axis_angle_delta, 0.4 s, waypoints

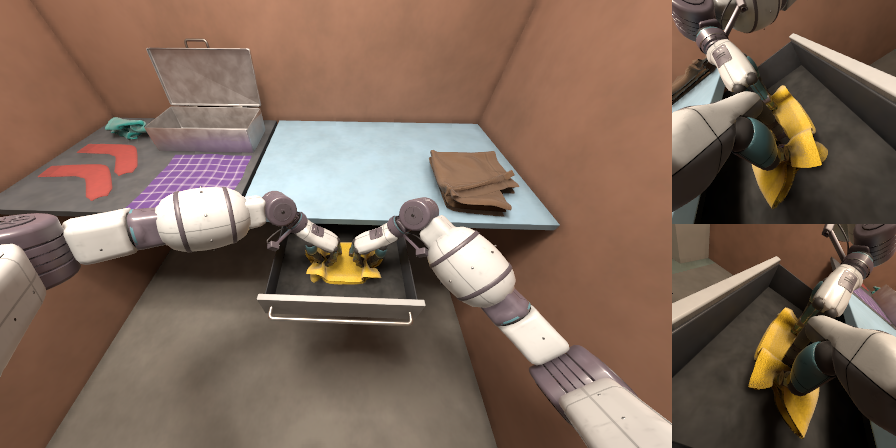R 609 -77 758, 1 1 -100, 0 100 1, 3, tips 20 48 152, 25 73 154, 5 71 154. L 610 63 758, 1 0 -100, 0 100 0, 0, tips 19 -50 152, 28 -71 155, 4 -70 154. Base. Head 3 49. Camera 208 4 1405, 66 3 -75, 5 -100 0

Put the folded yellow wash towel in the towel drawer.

right position: 0.0 -0.3 -0.2; gripper: 0.0; thumb: 0.2 0.1 0.0; index: 0.5 -0.4 -0.1; middle: 0.0 0.0 -0.1
left position: 0.0 0.3 -0.2; rotation: 0.96 0.24 -0.11 0.1; gripper: 0.0; thumb: 0.3 -0.1 0.0; index: 0.2 0.3 -0.1; middle: 0.2 -0.1 0.0
